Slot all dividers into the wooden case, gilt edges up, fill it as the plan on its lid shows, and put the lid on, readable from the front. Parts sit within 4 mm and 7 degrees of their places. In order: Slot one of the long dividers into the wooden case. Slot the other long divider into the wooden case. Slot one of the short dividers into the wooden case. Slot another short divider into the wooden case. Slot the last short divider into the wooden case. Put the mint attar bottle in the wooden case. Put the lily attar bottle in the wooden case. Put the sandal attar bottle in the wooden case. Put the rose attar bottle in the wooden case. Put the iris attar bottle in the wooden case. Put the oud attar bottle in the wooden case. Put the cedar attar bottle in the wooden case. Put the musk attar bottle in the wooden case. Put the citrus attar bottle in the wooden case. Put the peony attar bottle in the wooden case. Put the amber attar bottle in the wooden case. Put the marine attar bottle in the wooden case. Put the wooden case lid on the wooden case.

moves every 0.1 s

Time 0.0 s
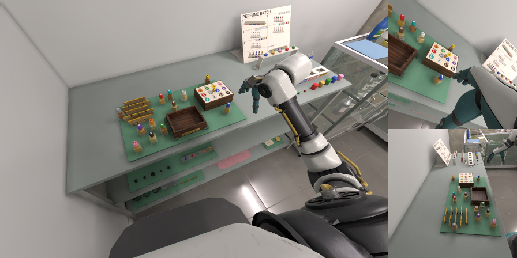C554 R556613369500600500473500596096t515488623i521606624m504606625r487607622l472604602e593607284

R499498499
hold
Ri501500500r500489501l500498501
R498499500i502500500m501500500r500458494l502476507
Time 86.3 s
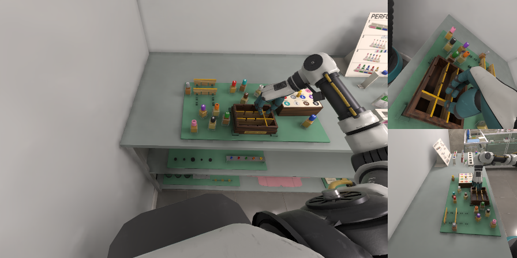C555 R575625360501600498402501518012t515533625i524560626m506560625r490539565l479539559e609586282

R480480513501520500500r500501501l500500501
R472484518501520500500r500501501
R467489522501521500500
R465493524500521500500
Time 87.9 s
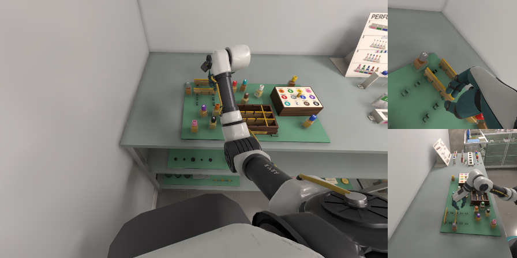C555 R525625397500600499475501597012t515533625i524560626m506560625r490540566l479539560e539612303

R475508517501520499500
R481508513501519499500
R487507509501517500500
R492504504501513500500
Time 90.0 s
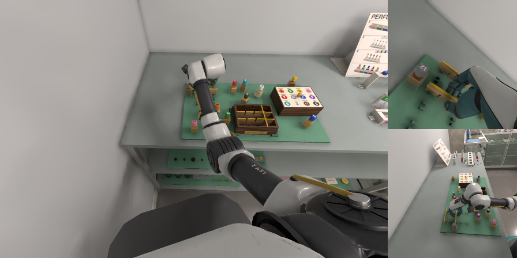C555 R518634403501600500504500600012t515533625i524560626m506560625r490540566l479539560e526610303

hold
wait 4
Rt500506500i500494500m500495500
hold
Rt500506500i500494500m500495500
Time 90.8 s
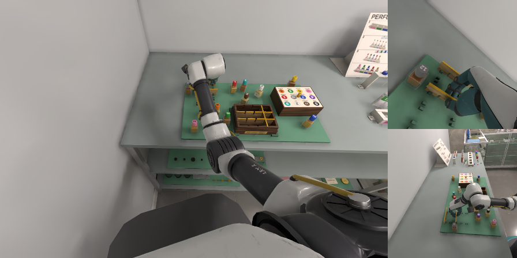C555 R518634403501600500504500600003t515538625i524556626m506556626r490540566l479539560e526610303

Rt500506500i500494500m500494500
R499497499t500503499i499498499m500499499
Rt501507497i498496498m500498498r500500499l500501499
R499492499t501509496m500497497r500500497l501500497
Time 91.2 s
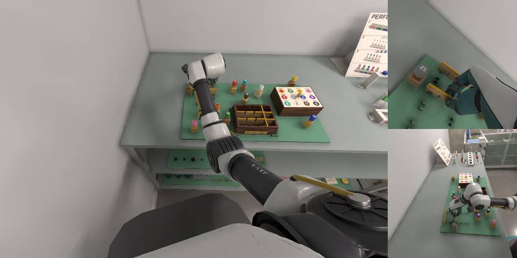C555 R518634403501600500504500600001t515539625i524554626m507555625r490540565l478539559e526610303

R499483499t501509497i499495498l501500497
R500476498501496501500m499496499r500500497l501500497
R502475496500490501500r500500497l500500498
R507476492500484500500r500500497l500500498
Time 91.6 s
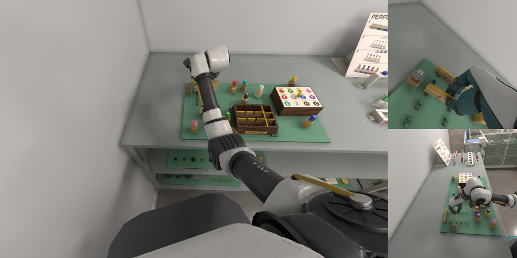C555 R519626402500600500495500600000t515539624i524554626m506555625r490540561l479539555e527608304

R513475488500481500500
R518477483500480501500r500501498l500501498
R523480479500480501500
R526483477500480501500
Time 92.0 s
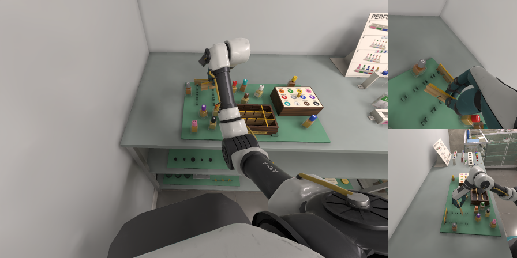C555 R526618395499600501469499595000t514539624i524554626m506555626r490541559l479540553e537610305

R527486476500479501500r499501498l500501499
R527488476500479501500
R527491475500480501500
R528493475500480501500
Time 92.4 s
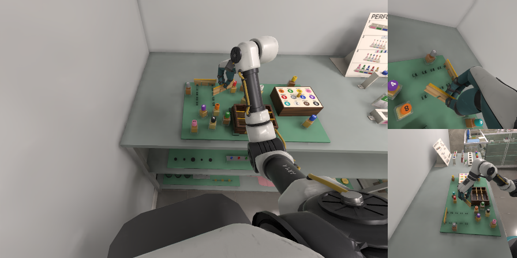C555 R537614386498600501444498583000t514539624i524554626m506555626r490542557l478541552e556611302

R528494474500480501500
R529495474500479501500
R529496474500479501500
R529497475500480501500
